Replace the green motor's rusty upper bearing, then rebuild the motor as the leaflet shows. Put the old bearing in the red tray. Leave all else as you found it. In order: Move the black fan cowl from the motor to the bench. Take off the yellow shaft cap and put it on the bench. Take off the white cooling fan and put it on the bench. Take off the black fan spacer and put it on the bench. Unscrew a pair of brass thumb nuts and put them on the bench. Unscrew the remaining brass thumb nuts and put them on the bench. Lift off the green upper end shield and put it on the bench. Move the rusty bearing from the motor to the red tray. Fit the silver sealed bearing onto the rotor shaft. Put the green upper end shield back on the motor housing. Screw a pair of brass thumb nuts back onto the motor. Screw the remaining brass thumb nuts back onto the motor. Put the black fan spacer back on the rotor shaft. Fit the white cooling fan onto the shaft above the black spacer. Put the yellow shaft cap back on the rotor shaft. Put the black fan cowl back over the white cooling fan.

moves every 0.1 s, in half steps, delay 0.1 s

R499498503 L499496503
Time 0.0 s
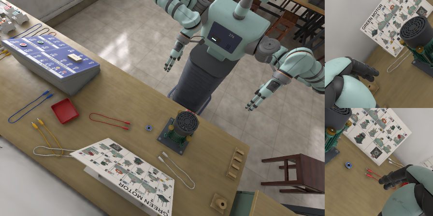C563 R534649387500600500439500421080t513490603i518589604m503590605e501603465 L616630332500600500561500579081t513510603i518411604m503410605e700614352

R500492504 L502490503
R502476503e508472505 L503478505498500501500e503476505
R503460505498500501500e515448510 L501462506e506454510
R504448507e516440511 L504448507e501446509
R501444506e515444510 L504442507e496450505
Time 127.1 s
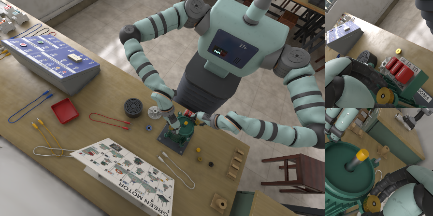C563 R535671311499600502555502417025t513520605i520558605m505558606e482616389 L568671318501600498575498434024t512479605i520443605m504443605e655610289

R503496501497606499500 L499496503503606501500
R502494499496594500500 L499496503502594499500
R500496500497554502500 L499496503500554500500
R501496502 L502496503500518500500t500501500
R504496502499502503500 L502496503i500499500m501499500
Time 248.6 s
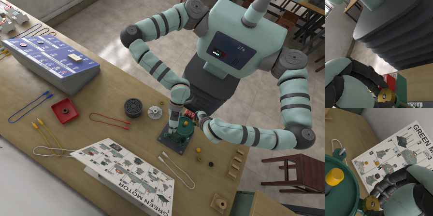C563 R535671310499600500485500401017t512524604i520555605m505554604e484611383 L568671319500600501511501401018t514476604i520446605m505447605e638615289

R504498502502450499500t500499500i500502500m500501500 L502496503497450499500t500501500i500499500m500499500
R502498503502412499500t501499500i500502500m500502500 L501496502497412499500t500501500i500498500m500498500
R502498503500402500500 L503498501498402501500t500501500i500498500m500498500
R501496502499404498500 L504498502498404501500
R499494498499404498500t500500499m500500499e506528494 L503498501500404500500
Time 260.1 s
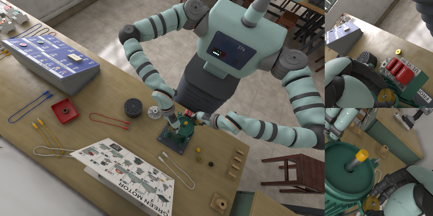C563 R535671311499600501554501416017t511525604i520554605m504554605e481615388 L568671319501600499575498433017t513475604i520446605m505445605e654610288

R503496501499606498500 L499496503503608501500
R503496501498592501500 L500496504500592500500
R502496499497550502500 L500496504500550500500
hold
hold
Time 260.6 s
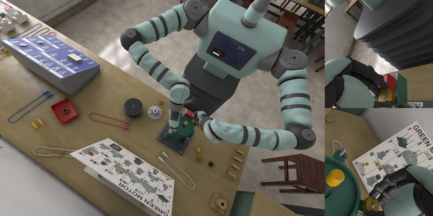C563 R535671310501600499485499401017t511524604i520554605m504554605e484616385 L568670319500600501512501401018t514476605i520446605m505446605e639615289

R500496500501500502500t505516495i499493498 L502496503497502499500t500483495i499507498m500506498
R501496502501494502500t502507498i499497499m500497499 L502496503497494499500t500493498i499503499m500502499
R501496502501456502500t500499500i500501500m500501500 L502496503497456499500t500501500i500499500m500499500
R501498502503414501500t500499500i500501500 L502496503497414499500t500501500i500499500
R502498503503396501500t500499500i500502500m500502500 L504498502500398500500t500501500i500498500m500498500
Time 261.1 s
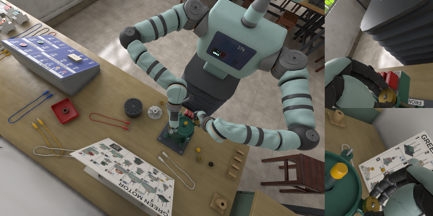C563 R535671311500600501509501400019t511523604i520555605m504555605e483615386 L568670319501600499535499406021t513478605i520445605m505445605e642615289

R501496502500396500500t500498500i500502500m500502500 L504498502500396500500t501501500i500498500m500498500
R499496498500400500500 L503498501498398501500t501501500m500498500
R499496498499400498500m500501500 L504498502498402501500i500499500
R500498500501396497500t500499500 L503498505500400500500t500501500e518522503
R501498502501392497500t501499500m501501500 L499498503498394501500
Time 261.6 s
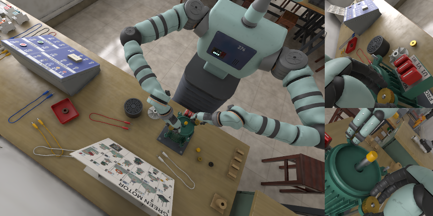C563 R535671310499600500587501451024t511521604i520557605m504557605e483616386 L568671319502600500597498476025t514479605i520443605m505442605e656608288

R504496502502392499500i500501500 L499498498497390502500
R504496502500390500500 L499494498497390502500
R502496503500390500500 L500494500497390502500
R502496503501392502500 L499496503496392500500i500501500
R501496502501424502500t501500500 L499494503494424501500
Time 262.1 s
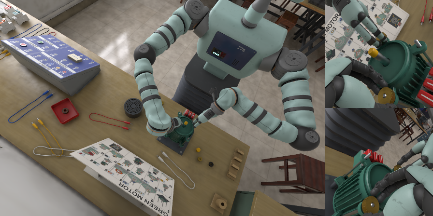C563 R535671310501600499586500551025t512520604i520558605m505558605e498619368 L568671319501600503569498572025t514480605i520443605m505442605e646618289

R501498502501468502500 L498494501494470501500
hold
L499496503
Rt500501500i500499500m500499500 Lt499498499m500501500
R499496503t500505500i500495500m500495500 L501496502499500498500
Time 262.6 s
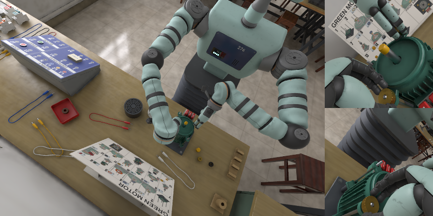C563 R535671310500600500571500570025t513520604i520558605m505558605e506618362 L568670319500600500551500586025t514480605i520443605m505442605e635617290

R499496503501498502500 L501496502499498498500t499493499i499502500m500502500
Rt500505500i500496500 Lt499497500m500503500
Rt501505499i499498499m500499499 L501498502500500500500t500498500i500501500m500501500
R500496504498534501500t501512497i499495498m500496498 L501498502500532500500t501491498i500504499m500504498
R500498504498578501500t502518494i499492497m500492497 L501498502502578499500t502484495i499507498m500507497
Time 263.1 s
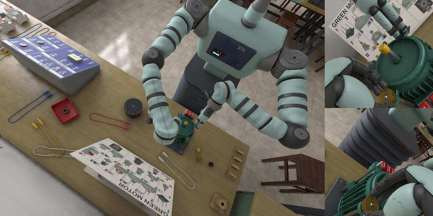C563 R535670310499600500574500568019t513523605i520555605m505555605e507617361 L568670319501600500554500584021t513477604i520444605m505444605e635616290

R502498503499602498500e428510562 L499498503500602500500t501483494i499508497
R501496502499608498500t503518494i499491498m500491497 L502498503501610502500t501483495i499509498m500508498
R499496503499606498500m499492497 L502498503501608502500i499508498
R500496504497606499500 L501498502501606502500t501484495
R500496504497604499500i498491497 L501496502503604501500m499509497
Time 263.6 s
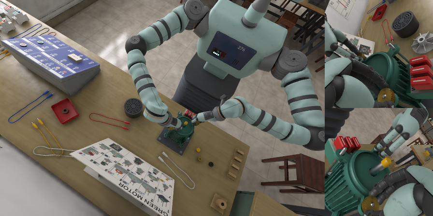C563 R535671310498600501598502478017t512524604i521554605m505554605e489619378 L568671319502600499600498504018t513475604i520445605m505445605e656616289

R499498503497604499500 L501496502503602501500
R502496503499602498500 L498498501502602503500
R502496503499600498500 L498496501504600502500
R504498502497600499500 L499496503503602501500
R504496502497604499500 L500498504500606500500
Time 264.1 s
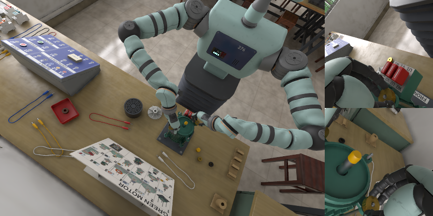C563 R535671310499600502536502407016t512525604i521554605m505554605e481610388 L568670319501600500559500420017t514475604i520445605m504446605e652612288

R503494501495590499500 L500496504500590500500
R503494501496550500500 L500496504500548500500
L500496504499514498500
Lt498483494m501506497
hold
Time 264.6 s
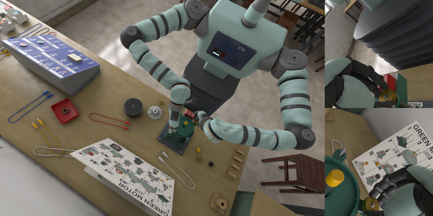C563 R535671310500600500485500401016t512524604i520553605m505553605e484612383 L568670319500600501512501401017t515476604i520446605m504447605e639615289

Rt502511497i499495499m500496498 L502498503t499489497i499505499m500504498
R501496502500502500500t500502500i500499500m500499500 L502498503498502501500t501498500i500501500m499501500
R501496502500486500500t500499500i500501500m500501500 L502498503498486501500t501501500i500499500m499500500
R502496503501440502500t500499500i500501500m500501500 L502498503499442498500t501501500i500498500m500499500
R502498503503406501500t500499500i500502500m500502500 L501498502499406498500t500501500i500497500m500498500
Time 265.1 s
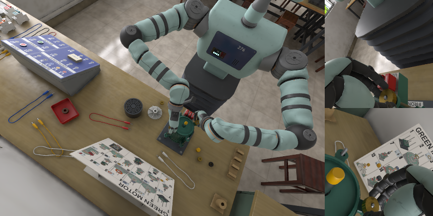C563 R535671310499600501496501400020t512522605i521555605m504555605e484612384 L568670319500600500522500403021t514478605i520445605m504446605e640615289

R502498503502398499500t500498500i500502500m500502500 L503498501498398501500m500498500
R501496502499400498500 L503498501498400501500i500499500
R500496500499402498500 L504498502498400501500
R500496500501402497500 L502498503498402501500m500499500
R500496500501398497500 L500498504499400503500m500499500e516528504
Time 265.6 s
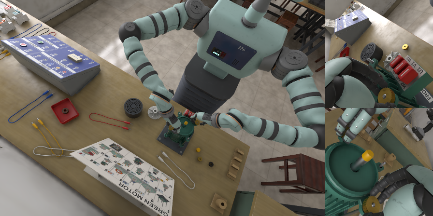C563 R535671311498600501579502439024t512520604i521557605m504557605e482611387 L568671319502600499592498462024t514479605i520443605m504443605e655609288

R501498502501392497500t501500500m501501500 L499496503499394503500
R504498502502392499500 L500494500499390503500
R504498502502392499500 L500494500497388502500
R503496501501390502500i499501500 L499496503497388502500
R501496502501396502500 L498494504495396503500
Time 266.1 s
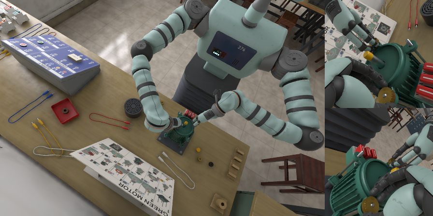C563 R535671310501600500593500536024t512520604i521558605m505558605e495618371 L568671319502600502581498559024t514479605i520442605m504442605e650617289

R500496504501434502500e557504456 L497494502494434501500
R500498504499476503500 L498494501496476500500
R502498503 Lt499501500m501500500
Li500499500
R502498503501500502500t500503500i500498500m500498500 Lt499497500i500502500m501502500
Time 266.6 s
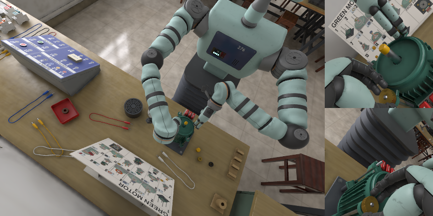C563 R535670310500600499572500570025t512520604i520558605m505558605e506618362 L568670319500600500551500586024t514479605i520443605m505442605e636617290

R501498502501498502500t500502500i500499500m500499500 Li500501500m500501500
Rt501506499i500497499m500497499 L499498503500498500500t500493498i499503499m500503499
Rt501510498i500496499m500496499 Lt500490497i499504499m500504498
R500496504500504500500t501509498 L499496503500504500500t500493498i499503500m500503499
R500496504500542500500t501509498i500496499m500497499 L501496502500542500500t500493498
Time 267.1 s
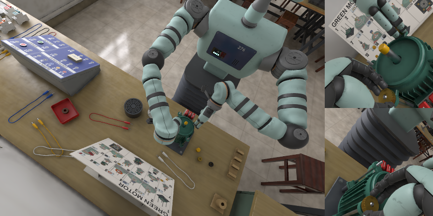C563 R535670310499600500571500570019t513523604i520556605m505555605e507618362 L568670319500600500551500586020t513476604i520445605m505444605e635617290

R500498504500584500500t501510498m500497499 L501498502500584500500t501492498i500503499m500503499
R500498504500604500500t502510497i499496499m500496499 L502498503500604500500t500490498
R500496504497610499500 L502498503500610500500m500503499
R500496504497608499500t504511497 L501498502501608502500i500504499m500504499
R500496504499604498500e448488564 L501498502503606501500
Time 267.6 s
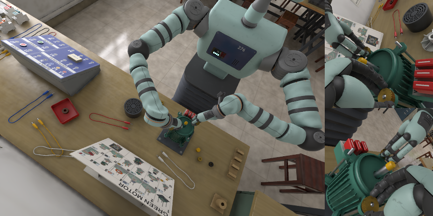C563 R535670310498600500600502493018t511524604i520555605m506554605e492621375 L568671319502600500598498520019t514475604i520444605m505444605e654618289

R502498503499604498500 L501498502503604501500
R502498503497604499500 L500496500502602503500
R503496505497602499500 L497496499502602503500
R503498505499602498500 L498496501503604501500
R504498502497604499500 L499496503503606501500
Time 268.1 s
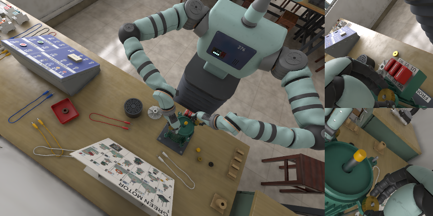C563 R535671311498600502549502413018t512524604i520556605m505555605e481613388 L568671319501600499570498429019t515476604i521445605m505444605e654612289

R504496502496606500500 L498496504503606501500
R503494501495580499500 L498496504502580499500
R503496501496536500500 L499496505500536500500
L500496504t497491497i499504499
hold
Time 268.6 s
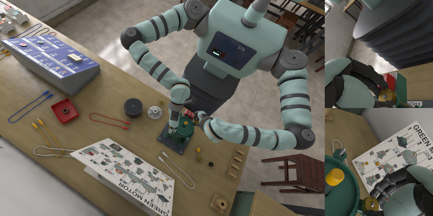C563 R535671311499600500485500401018t512524604i520555605m506554605e484614384 L568670319500600500512500401019t515476605i520445605m505445605e639616289

R503496501500500500500t503510497
Rt501505499i500498500m500498499 L500496504500502500500t499495499i500502500m500501500
R503496501500502500500t500499500i500501500m500501500 Lt501500500i501500500m500499500
R503496501500474500500 L500496504500472500500t500501500i500499500
R502498503502426499500t500499500i500502500m500502500 L502498503500428500500t500501500i500498500m500498500
R502498503502400499500 L502498503500402500500t500501500i500498500m500498500
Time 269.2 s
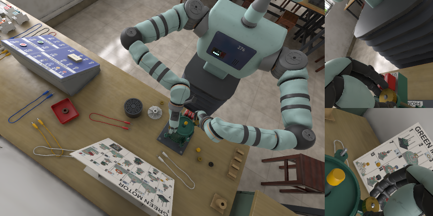C563 R535671310499600500493500400021t512522604i520556605m505556605e483614385 L568670319500600499520499402022t515478605i521444605m505445605e641616289

R501496502500396500500 L501496502500396500500i500499500
R498494501499398498500t500499500e502508496 L503498501500396500500
R499496498499400498500i500499500 L504498502498400501500
R502496499501398497500 L502498503498402501500t499500500e524500502
R501496502501396497500m500501500 L500498504499396503500e508538505
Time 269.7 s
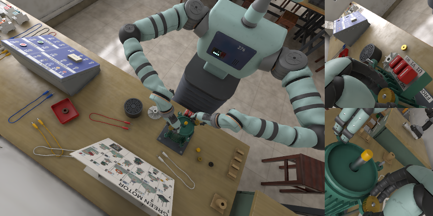C563 R535671310498600500578502437023t512521604i520557605m506557605e482614387 L568671319502600499592498460024t515479605i521443605m505443605e656610288

R504496502501392497500i499500500 L499496503499392503500
R504498502502390499500i499500500 L500494500498390504500
R503496501501392502500i500501500 L500496500497390502500
R502496503501392502500i501500500 L499496503497390499500
R502496503501408502500 L499494503496408500500t499500500i499499500
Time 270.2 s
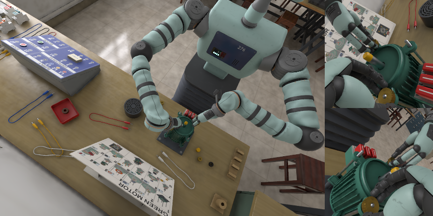C563 R535670310500600500594500534024t512521604i519557605m506558605e497619370 L568671319501600501582499557025t514479605i521443605m505442605e648619289

R499498503501450502500 L498494501494452501500m500499500
L499496503
R502496503i500501500 L500498504499498498500
hold
hold
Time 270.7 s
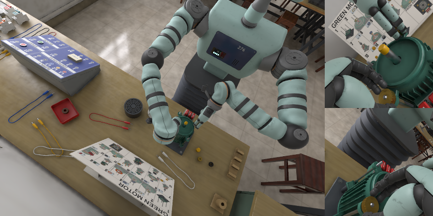C563 R535670310500600500571500570024t512521604i520557605m506558605e506617362 L568670319500600500551500586025t513479605i520442605m505442605e635618290

Rt501503500i500497500m500497500 L500498500t499496500i500502500m500503500
R499498503501498502500t501502500i500499500m500499500 L502498499500498500500i500504500m500504500
Rt501506499i499498500m500497499 Lm500504500
R502498503500508500500t501510498i499496499m500496499 L501496502499506498500t500496499i500499500m500500499
R502498503498546501500m500496499 L501498502499546498500t500492498i500501499m500501499
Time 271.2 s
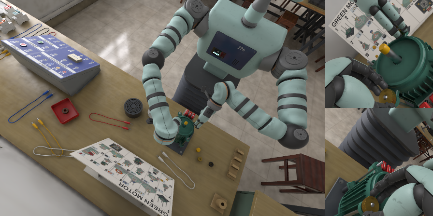C563 R535670310499600501571500571021t513523604i520556605m505556605e507617361 L568670319500600500550500587021t513478605i520445605m505445605e635618290

R501496502498586501500t501510498i500496499m500496499e435508551 L502498503500588500500t500489497i500503499m500502499
R502496503499604498500t502510497i499495499 L501496502501606502500m500503499
R500498504499610498500i499495499 L503498501501610502500t498490497i499504499m500505499
R499498503497610499500t503511497 L503498501501610502500
R501498502497608499500 L500498500503610501500
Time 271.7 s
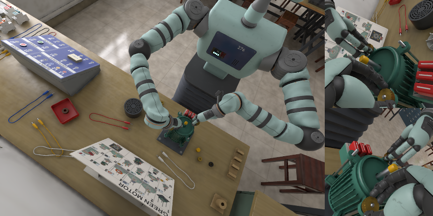C563 R535670310498600501600502502018t511524604i520555605m506555605e491619375 L568671319502600500596498528018t515475604i520445605m505444605e654618289

R499498503497608499500e459464553 L500496500503606501500t497492498i500505499
R500498504497606499500 L500496500502602503500
R503496505498602497500 L497496499502602503500
R505498504498598497500 L498496501503600501500t494492497i499503499
R504498502497600499500t507509498m499495498 L499496503502602499500
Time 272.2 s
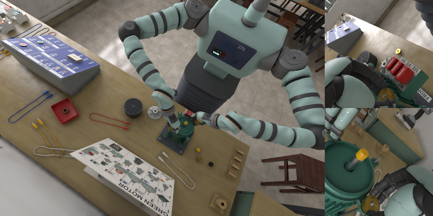C563 R535671311498600501554502416017t509525603i520556605m506555605e481609387 L568671319501600499575499434018t516475604i520445605m505445605e653612289

R503496501497606499500 L498496501502606499500
R502496499496576500500 L498496501502576499500t493491497
R502496499496532500500 L499498503500532500500
Lt495494499i500503500m500502499
R503496501 Lt501496500i500502500m500500499
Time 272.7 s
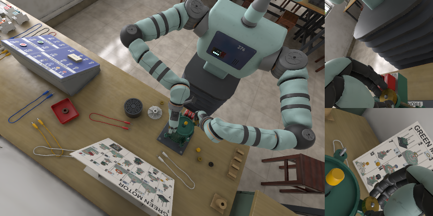C563 R535671310500600500486500401018t511524604i520555605m505554604e484611383 L568670319500600500511500401016t512473603i519445605m505446605e639616289

Rt505510498i499496499m500497499
Rt502504499i500498499m500498499 Lt502503501i500498500m500497501
Rt499500500i500501500m500501500 Lt501515502i501488501m500487502
Rt500499500 Lt501526502i501479501m500478502
Rt500498500i500502500m500502500 Lt501529501i500480500m500479500
